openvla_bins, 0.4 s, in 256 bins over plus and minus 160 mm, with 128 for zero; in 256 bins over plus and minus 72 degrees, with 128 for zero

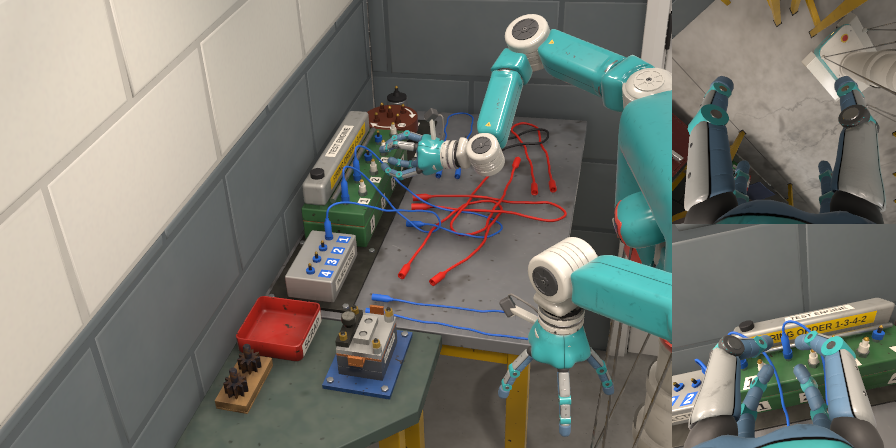R 114 -148 1849, -89 -3 44, 40 38 84, 37, tips 0 -25 123, 25 0 123, 0 25 123, -26 0 123. L 313 235 1224, 9 83 55, 4 -56 83, 126, tips 0 73 123, 73 0 123, 0 -73 123, -73 0 123. Base. Camera 1881, -9 -83 -55

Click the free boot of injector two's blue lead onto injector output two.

149 138 127 74 146 136 74 128 128 128 128 128 128 128 128 128 128 128 128 128 128 128 128 128 128 255 128 128 128 128 128 128 128 128 128 128 128 128 128 128 128
